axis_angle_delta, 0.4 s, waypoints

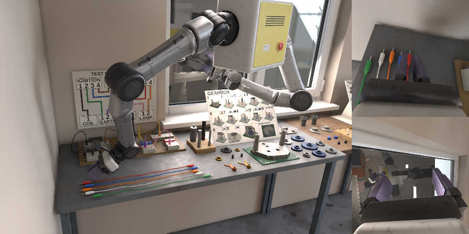R 283 -63 1185, 85 20 48, -52 38 76, 94. L 286 619 806, 37 75 -54, 90 -44 0, 17. Base. Camera -616 1082 1411, 65 -67 -35, -71 -70 3

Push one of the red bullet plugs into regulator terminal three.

right position: 0.0 0.0 0.0; rotation: -0.56 0.31 0.77 0.8
left position: 0.9 1.9 -1.8; rotation: -0.29 0.02 -0.96 0.5
base: 0.0 0.0 0.0
